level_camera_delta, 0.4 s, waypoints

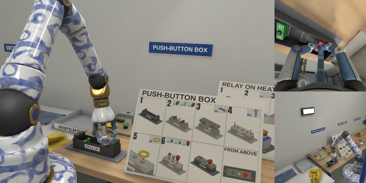R -109 425 902, 13 99 -9, 89 -15 -42, 6, tips 0 -17 146, 7 5 144, -6 6 145. Base. Camera 468, 1 23 97, 100 -3 0

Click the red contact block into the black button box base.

R501503501500500500494t500517491i495489495m507487493 B500500500
